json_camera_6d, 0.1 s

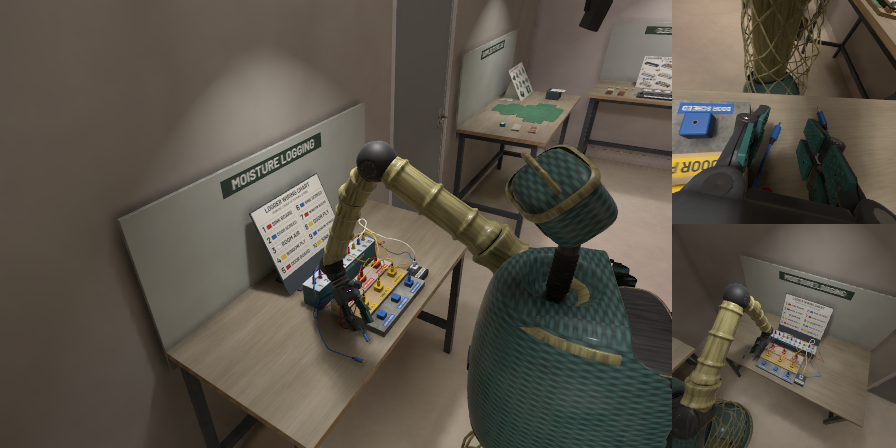R 88 348 1530, 45 88 -11, -79 34 -51, 47. Base. Camera 1166, -5 -85 -52
{"arm": {"position": [0.088, 0.348, 1.530], "rotation": [0.414, -0.318, -0.853, -0.789, 0.342, -0.510], "gripper": 0.047}, "base": [0.000, 0.000, 0.000]}

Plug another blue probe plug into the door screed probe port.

{"arm": {"position": [0.092, 0.353, 1.529], "rotation": [0.401, -0.304, -0.864, -0.805, 0.335, -0.491], "gripper": 0.021}, "base": [0.000, 0.000, 0.000]}
